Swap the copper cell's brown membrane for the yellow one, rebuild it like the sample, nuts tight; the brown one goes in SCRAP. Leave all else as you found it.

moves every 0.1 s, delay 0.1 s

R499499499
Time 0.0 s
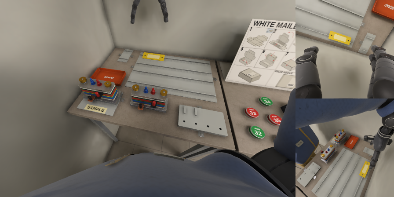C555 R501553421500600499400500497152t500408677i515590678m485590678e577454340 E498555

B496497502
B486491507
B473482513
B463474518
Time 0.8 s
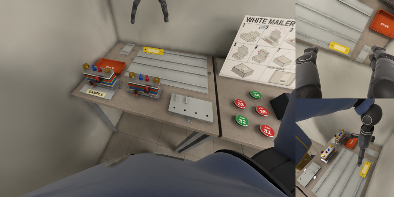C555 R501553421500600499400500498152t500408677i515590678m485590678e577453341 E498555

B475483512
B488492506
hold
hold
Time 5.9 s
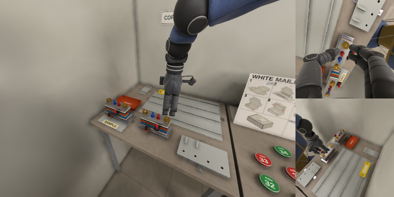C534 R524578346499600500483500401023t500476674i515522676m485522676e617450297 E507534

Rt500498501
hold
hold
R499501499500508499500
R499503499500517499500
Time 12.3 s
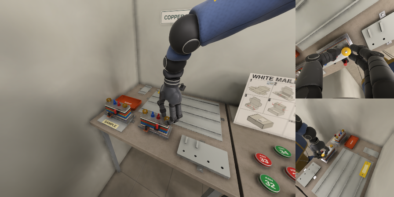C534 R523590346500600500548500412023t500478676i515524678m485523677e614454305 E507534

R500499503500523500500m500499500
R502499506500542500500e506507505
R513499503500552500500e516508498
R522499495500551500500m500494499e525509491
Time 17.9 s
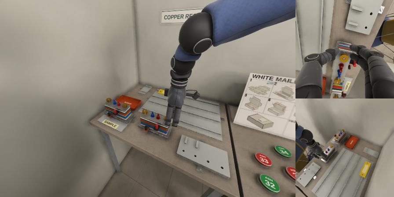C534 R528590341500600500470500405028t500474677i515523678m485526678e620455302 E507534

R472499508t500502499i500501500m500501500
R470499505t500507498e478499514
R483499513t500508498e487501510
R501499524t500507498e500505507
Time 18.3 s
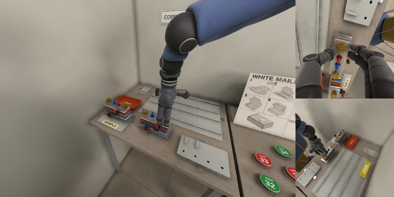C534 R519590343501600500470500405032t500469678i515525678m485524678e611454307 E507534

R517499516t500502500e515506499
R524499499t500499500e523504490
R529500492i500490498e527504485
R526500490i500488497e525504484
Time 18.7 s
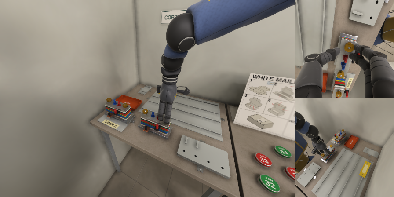C534 R523590348500600499469499405031t500475676i515534680m485525678e615455307 E507534

R513500481i500495499e515500488
R496500474i500499500m500489498e502497494
R482498486i500502501e489496504
R478498504m500498500e483499512
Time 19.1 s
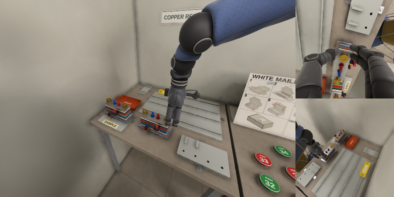C534 R528590341500600500470500405028t500474676i515523678m485526678e620455302 E507534

R485499514m500501500e489501511
R494499513
R501499507t500505499m500501500
Rt500502500
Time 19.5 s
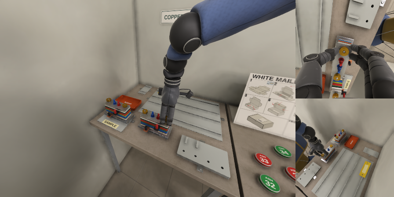C534 R524590345501600499470500405029t500473677i515525678m485525678e615454305 E507534

Rt500501500
Rt500499500
R498498500
R500498503501500500500
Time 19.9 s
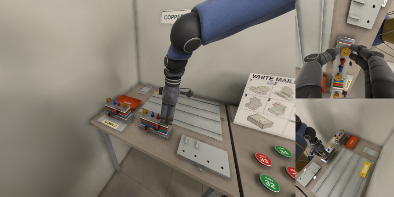C534 R524590345500600499470500405028t500474676i515525678m485525678e616455305 E507534

R503499506
R512499503
R520499496
R512500482i500498499m500493499e515501489
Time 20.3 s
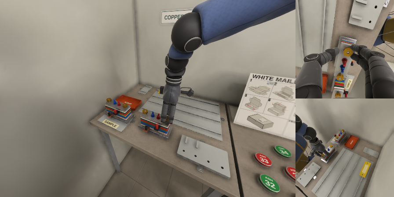C534 R526589347500600500470500405032t500474676i515526679m485531679e618455305 E507534

R496500474m500489498e502496493
R482499485m500494499e488495504
R476499503m500499500e482498513
R471499508e479500516
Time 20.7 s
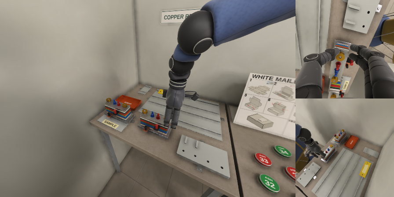C534 R526589340501600501470501405031t500470677i515525678m485524678e618454302 E507534

R470499505t500508498e479500515
R484499513t500510498m500501500e488502511
R502498524t500508498e501505507
R517499516t500501500e515506499
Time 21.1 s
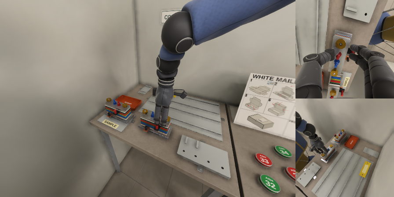C534 R517589344501600500470501405028t500473676i515525678m485524678e610453308 E507534

R524499500e523505490
R529500492t500498501e527504485
R526499490i500489498e525504485
R513499481e515500488
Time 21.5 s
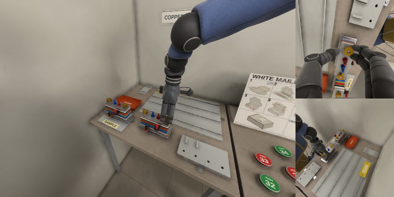C534 R526589347500600500470500405032t500475676i515528678m485531679e618455305 E507534

R495500474i500499500m500490498e502497494
R482499486e489496504
R476499503m500498500e481498513
R471499507i500501500m500501500e478499516
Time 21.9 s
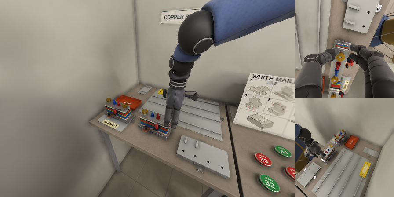C534 R526589340500600501470501405030t500471677i515524678m485525678e618454302 E507534

R470499504t500507498m500501500e479500515
R484499513t500509498e489502511
R502498524t500508498e501505507
R517499516t500502499e514506499
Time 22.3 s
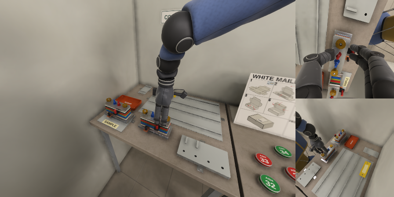C534 R517589344501600500470501405029t500473677i515525678m485525678e610453307 E507534

R524499500t500499500e523505490
R529500492i500491499e527504485
R526499490t500498501i500489498e525504485
R512500481m500493499e515500488
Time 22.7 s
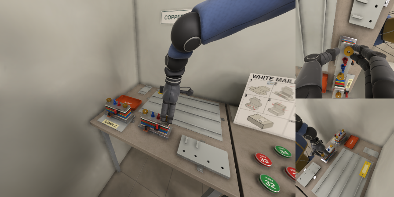C534 R526589347500600500470500405032t500475676i515528679m485531679e618455304 E507534

R494500474i500499499m500489498e502497494
R481499486i500501500m500495499e489496504
R476498503i500502501m500499500e482498513
R472499507t500504499e479499516
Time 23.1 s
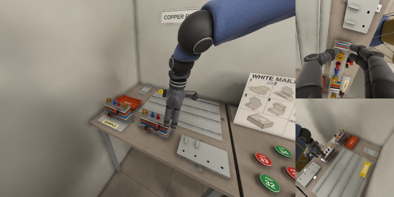C534 R526589340500600501470501405031t500470678i515524677m485524678e618454302 E507534

R473500504t500508498e480499515
R486500513t500509498m500501500e489503512
R502499524t500507498e500506507
R516499516t500501500e513506498
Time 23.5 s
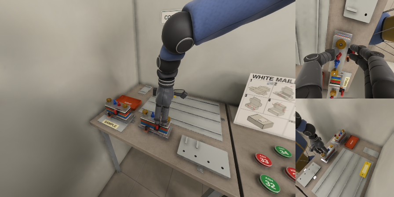C534 R518589345501600500470501405028t500474677i515525678m485524678e610453307 E507534

R521499499t500499500e521504491
R515500490t500498501i500491498e516502491
R503500489i500489497
R497499493i500492497
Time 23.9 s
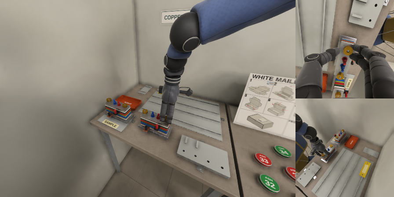C534 R524589347500600500470500405030t500475676i515529679m485526678e615455305 E507534

Ri500497499
Ri500501501
Ri500502501
hold
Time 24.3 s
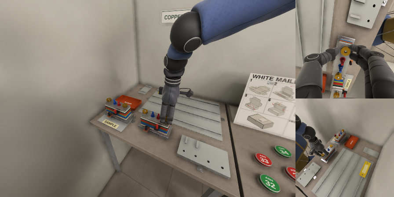C534 R524589345500600500470500405028t500474677i515523677m485526678e615454305 E507534

Rt500506500i500495500m500493500
Ri500495500m500489500
R500498499t500506500i500495500m500494500
Rt500502500i500499500m500499500
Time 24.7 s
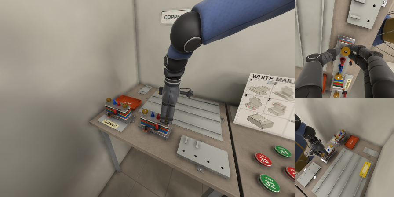C534 R524589345500600500470500405021t500477677i515522678m485521678e615454305 E507534

Rt500506497i500496498m500497498
Rt500510496i500492497m500493497
R499499499500497500500t500514494i500489496m500489496
R498498499500490500500
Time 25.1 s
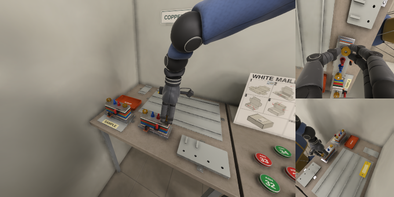C534 R524589345500600500470500405019t500479677i515522678m485520678e616454304 E507534

R498497499500484500500
R499496499500482500500t500512496e499497497
R499497499500484500500
R498498499500491500500
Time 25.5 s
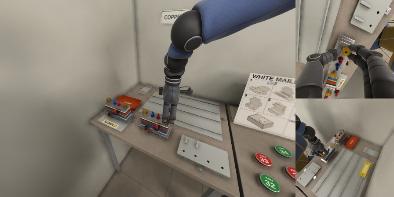C534 R524589345500600500489500401018t500480676i515521678m485520678e615453304 E507534

hold
hold
R499492499
R499485499
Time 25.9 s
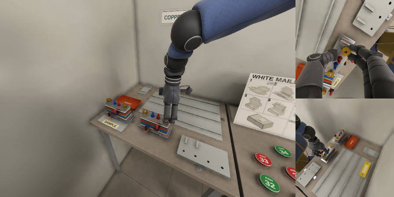C534 R524589345500600500497500400018t500480676i515521678m485520678e615453303 E507534

R500479500
R501480502
R505489510500499499500
R509500518500497499500e501503503
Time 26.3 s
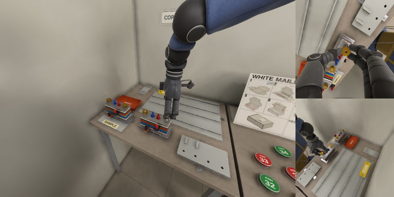C534 R524582346500600500497500400018t500480676i515521678m485520678e617451299 E507534

R515509528500496500500e503507508
R520514536500496500500e505511512
R523517541500495500500e504514516
R524519544501494500500e510524523
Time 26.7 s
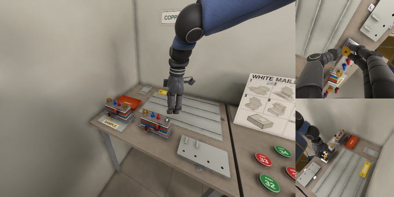C534 R530585357500600499502499400018t500480676i515521678m485520678e617454302 E507534

R524519544501494499500e515531527
R523521541501495499500e512529525
R518525532502496499500e513532526
R511530521502497499500e513533526
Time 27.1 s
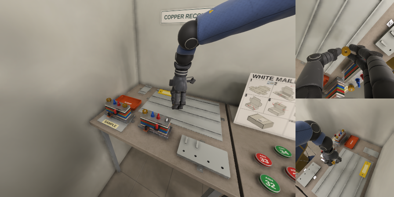C534 R540593375500600498510499401018t500480676i515521678m485520678e621464312 E507534

R505534511e508529522
R501533503e503522517
R499524499e501515512
R499514499e501509508
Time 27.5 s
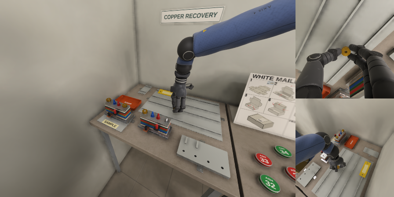C534 R544607381500600499513499401018t500480676i515521678m485520678e624475321 E507534

R499509499
R499506499
R499503499
hold
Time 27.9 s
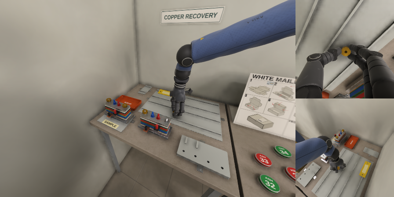C534 R544613381500600500513500401018t500480676i515521678m485520678e624478323 E507534

hold
Rt500506498i500495498m500495498
R499499499t500501500i500499500m500499500
R499498499t500498500i500502500m500502500
R499496499t500497500i500503500m500503500
